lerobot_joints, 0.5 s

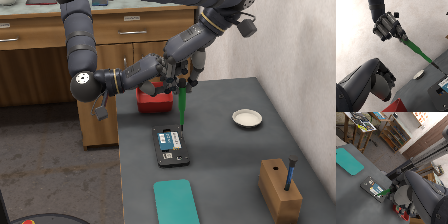R joints 73 9 -100 57 104 -101 -150, 484 -78 1021, -2 6 -100, -95 -32 0, 1, tips 16 37 124, 15 61 125, 7 45 63, -10 43 56, -22 42 51. L joints 17 11 -82 74 -78 -88 105, 474 34 961, 83 26 -49, -51 2 -86, 0, tips 21 -44 81, 17 -48 124, 6 -44 74, -10 -40 66, -23 -38 60. Torso joints 920. Base. Camera 509 -868 1489, -6 83 -56, 100 7 -1
{"right_j1.pos": 73.0, "right_j2.pos": 8.9, "right_j3.pos": -99.7, "right_j4.pos": 57.1, "right_j5.pos": 104.1, "right_j6.pos": -101.1, "right_j7.pos": -150.4, "right_grip.pos": 1, "right_thumb_x.pos": 15.6, "right_thumb_y.pos": 36.6, "right_thumb_z.pos": 124.4, "right_index_x.pos": 15.5, "right_index_y.pos": 61.2, "right_index_z.pos": 124.7, "right_middle_x.pos": 6.7, "right_middle_y.pos": 44.7, "right_middle_z.pos": 63.1, "right_ring_x.pos": -9.8, "right_ring_y.pos": 43.1, "right_ring_z.pos": 56.1, "right_little_x.pos": -21.8, "right_little_y.pos": 41.5, "right_little_z.pos": 50.9, "left_j1.pos": 17.5, "left_j2.pos": 10.5, "left_j3.pos": -82.4, "left_j4.pos": 73.7, "left_j5.pos": -78.1, "left_j6.pos": -88.3, "left_j7.pos": 104.9, "left_grip.pos": 0, "left_thumb_x.pos": 21.1, "left_thumb_y.pos": -44.0, "left_thumb_z.pos": 80.6, "left_index_x.pos": 17.2, "left_index_y.pos": -47.9, "left_index_z.pos": 124.4, "left_middle_x.pos": 6.1, "left_middle_y.pos": -43.7, "left_middle_z.pos": 74.1, "left_ring_x.pos": -10.2, "left_ring_y.pos": -40.4, "left_ring_z.pos": 66.4, "left_little_x.pos": -22.6, "left_little_y.pos": -38.3, "left_little_z.pos": 60.1, "t1.pos": 920.0, "forward.pos": 0.0, "left.pos": 0.0, "turn_left.pos": 0.0}

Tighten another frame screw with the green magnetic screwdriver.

{"right_j1.pos": 72.6, "right_j2.pos": 8.6, "right_j3.pos": -99.8, "right_j4.pos": 56.3, "right_j5.pos": 103.8, "right_j6.pos": -101.0, "right_j7.pos": -150.8, "right_grip.pos": 0, "right_thumb_x.pos": 18.1, "right_thumb_y.pos": 54.7, "right_thumb_z.pos": 118.0, "right_index_x.pos": 18.4, "right_index_y.pos": 43.9, "right_index_z.pos": 118.7, "right_middle_x.pos": 6.7, "right_middle_y.pos": 44.8, "right_middle_z.pos": 63.1, "right_ring_x.pos": -10.0, "right_ring_y.pos": 42.4, "right_ring_z.pos": 55.7, "right_little_x.pos": -21.2, "right_little_y.pos": 40.8, "right_little_z.pos": 51.5, "left_j1.pos": 17.5, "left_j2.pos": 10.5, "left_j3.pos": -82.4, "left_j4.pos": 73.6, "left_j5.pos": -78.0, "left_j6.pos": -88.2, "left_j7.pos": 104.9, "left_grip.pos": 0, "left_thumb_x.pos": 21.1, "left_thumb_y.pos": -43.9, "left_thumb_z.pos": 80.6, "left_index_x.pos": 16.8, "left_index_y.pos": -47.8, "left_index_z.pos": 125.0, "left_middle_x.pos": 5.9, "left_middle_y.pos": -43.9, "left_middle_z.pos": 74.8, "left_ring_x.pos": -9.9, "left_ring_y.pos": -40.3, "left_ring_z.pos": 66.1, "left_little_x.pos": -22.6, "left_little_y.pos": -38.4, "left_little_z.pos": 60.0, "t1.pos": 919.8, "forward.pos": 0.2, "left.pos": -0.1, "turn_left.pos": 0.0}
